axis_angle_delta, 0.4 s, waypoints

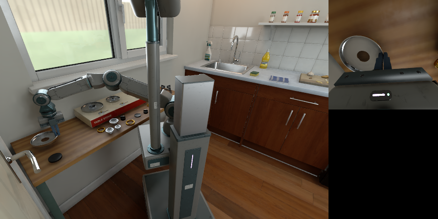R 160 676 47, 0 0 -100, 42 -91 0, 3. Base. Camera -701 274 605, 85 -23 -48, -26 -97 0

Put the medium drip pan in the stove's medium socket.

position: 10.1 -11.7 5.7; rotation: 0.06 0.06 -1.00 3.4; gripper: 0.0
base: 0.0 0.0 0.0
